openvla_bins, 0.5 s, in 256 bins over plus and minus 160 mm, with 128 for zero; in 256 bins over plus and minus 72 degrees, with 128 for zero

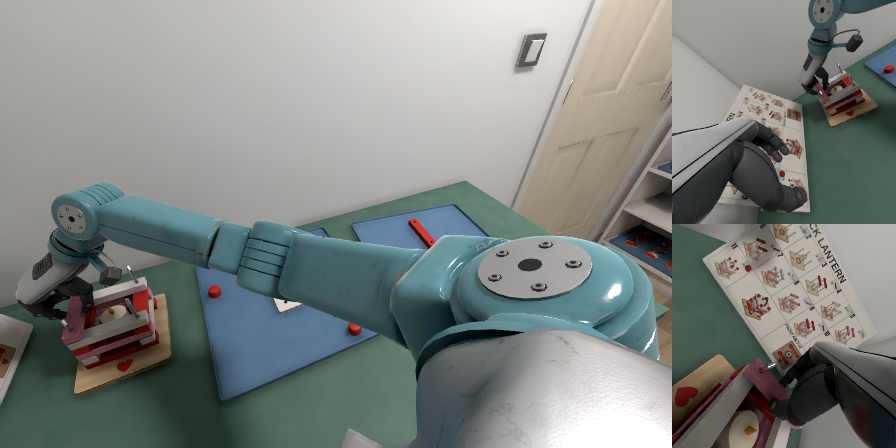R -449 148 554, -10 67 74, -90 27 -36, 7, tips 15 31 124, 15 63 125, 7 44 63. L -385 227 254, 0 80 60, 77 39 -51, 50, tips 15 -14 124, 21 -79 125, 4 -79 125. Base. Head -59 37. Camera 560, 0 -80 -60

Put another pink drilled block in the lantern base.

128 130 129 128 128 128 33 127 113 132 126 143 132 128 128 129 128 128 128 128 128 128 133 128 128 128 128 128 128 128 128 128 128 128 128 128 128
